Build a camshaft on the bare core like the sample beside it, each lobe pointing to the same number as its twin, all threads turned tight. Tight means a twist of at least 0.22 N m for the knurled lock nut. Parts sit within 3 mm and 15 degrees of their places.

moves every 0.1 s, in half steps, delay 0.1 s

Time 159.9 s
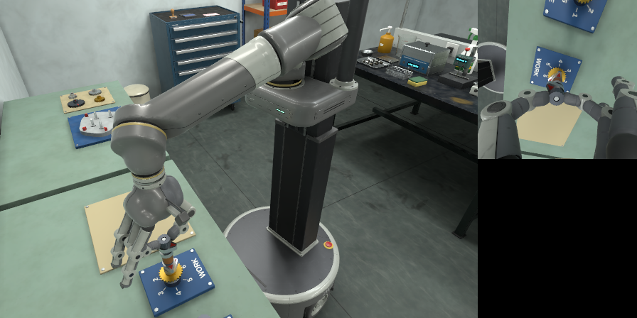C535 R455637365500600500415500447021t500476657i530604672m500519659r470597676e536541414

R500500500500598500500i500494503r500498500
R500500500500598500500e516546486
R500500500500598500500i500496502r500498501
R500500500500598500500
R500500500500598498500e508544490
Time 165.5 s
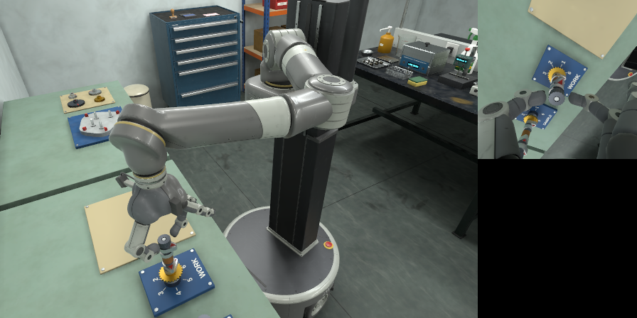C535 R455637365500600500551500586038t500469658i530624657m500530660r470622659e544573408

R498498500500424500500
R498500502500426500500t500501500r500503498
R500500502500442500500t500503500i500499501m500496499r500502498
R500498500500462502500t500502500i500501500m500497500r500502498
R500498500500480502500t500503499i500499501m500496498r500499500
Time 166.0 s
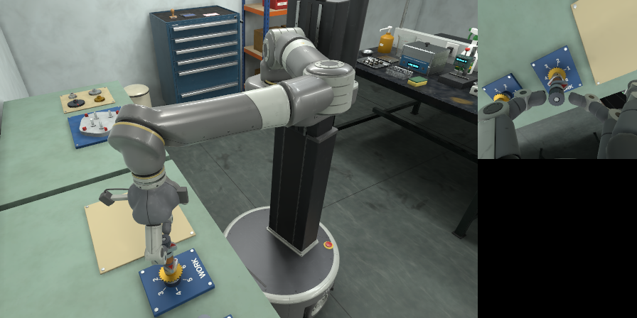C535 R455637365500600500491500600035t500470658i530624657m500528660r470624658e544566408

R500500500500494500500t500499500i500500499m500500501r500501499
R500500500t500500501
Rt500500501i500503497m500501501
Ri500503497
Ri500503497
Rt500504500i500505496m500496500
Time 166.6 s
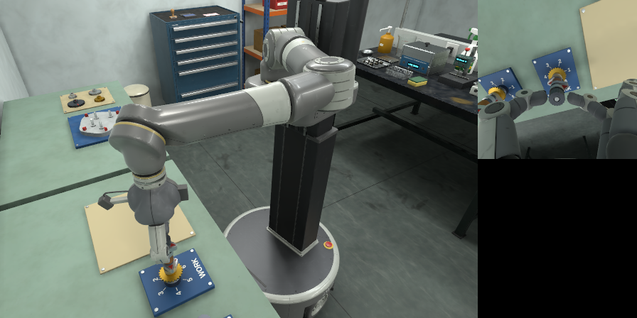C535 R455637365500600500485500599033t500471658i530620661m500527660r470625656e544565408

Rt500505500m500495500
Rm500495500
Rt500500499m500495500
Rm500499500
Rt500504497i500500499m500492496r500497503
Rt500510495i500496503m500484491r500493506
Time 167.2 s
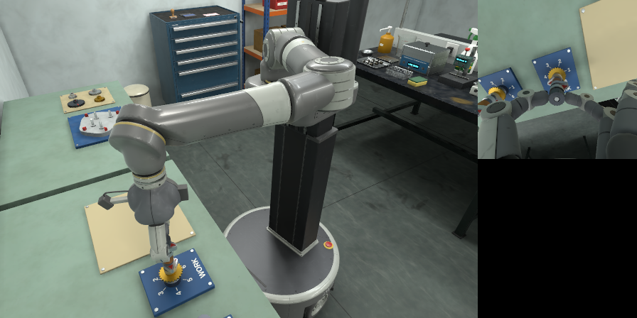C535 R455637365500600500486500599026t500473658i530623659m500522660r470625657e544565408

Rt500514493i500493506m500478487r500493506
R500498500500502500500i500493505r500492506
R500496500500512500500t500514494i500495504m500478489r500492506
R500496500500526500500i500495503r500492506e504518500
R500498500500540500500i500493504r500492505
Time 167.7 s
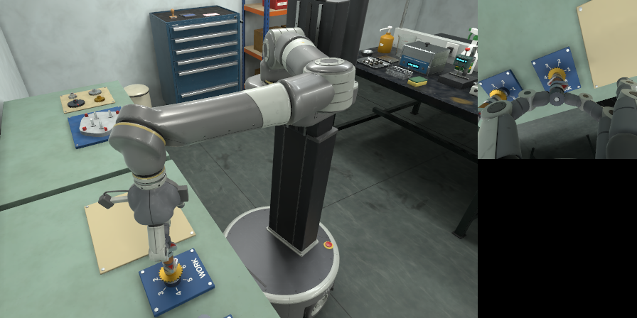C535 R455637365500600500496500600021t500476657i530612668m500520659r470613666e544567408

R502498500500550500500i500495503m500478488r500492505
R502498500500554500500i500493504r500492505
R500498500500554500500i500493504r500492505
R500500500500554500500r500492504
R498500502500554500500i500495502e500528498
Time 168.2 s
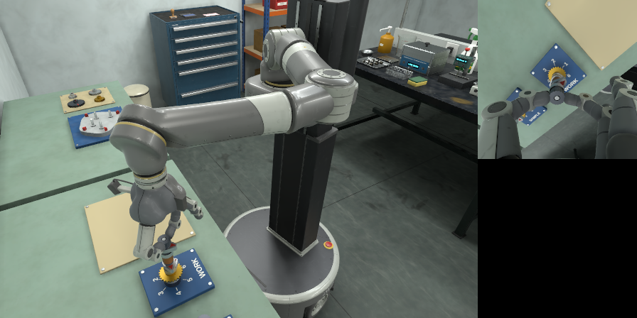C535 R456637365500600500544500590020t500476657i530601674m500520659r470601674e545573408

R494500504500554500500
R494498504500552500500i500497501r500496502
R496500504498544500500i500496502
R496500504500532500500
R494500506500516500500
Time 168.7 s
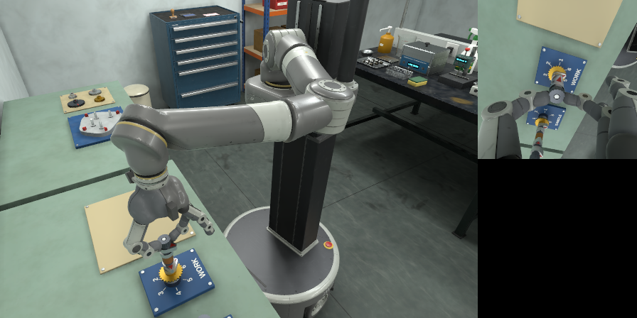C535 R456637364500600500577500564019t500476657i530595676m500519659r470595676e544578408

hold
R494500508500502500500
hold
hold
R494500508500480500500
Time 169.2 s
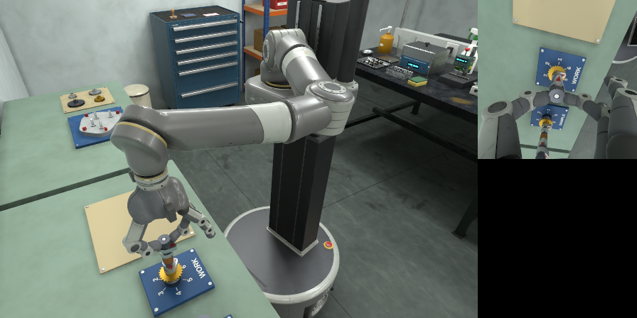C535 R456637364500600500578500562019t500476657i530594677m500519659r470594677e544579408

R494500508500464500500e500490500
R494500508500474500500
Rt500510495m500484492
Rt500503499m500494498
Rt500499500m500500501
Rt500498500m500502500
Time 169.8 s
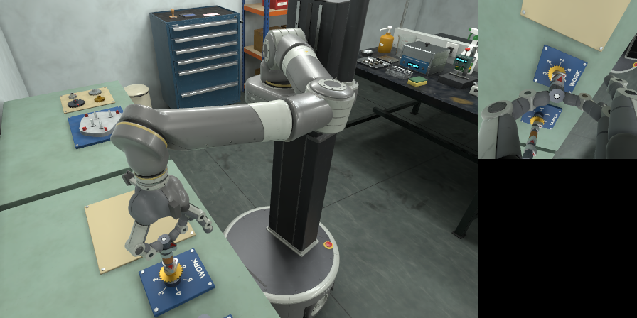C535 R456637364500600500567500574021t500476658i530594677m500519659r470594677e544577408

Rt500497500m500503500
Rt500496500m500503499
hold
hold
Rt500500499i500513493m500502500r500513493
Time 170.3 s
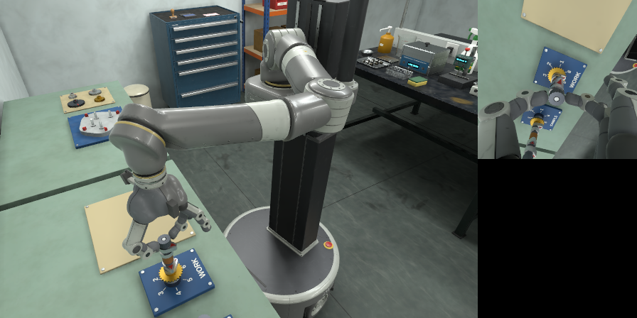C535 R455637365500600500567500574029t500471658i530594677m500524659r470594677e544577408

Rt500501500i500519490r500517491
Ri500523485r500521487
Rm500501501r500516489
Ri500510492r500513490
Rr500509493
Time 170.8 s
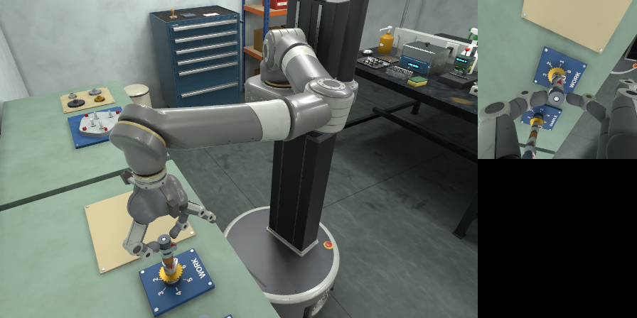C535 R456637365500600500567500575031t500472658i530616665m500526660r470619662e544577408

Ri500508493
R500498500t500496500m500504500r500502498
R500488502t500491502i500504496m500510501
R500474502i500505496m500509501r500501499
R502458506r500503497
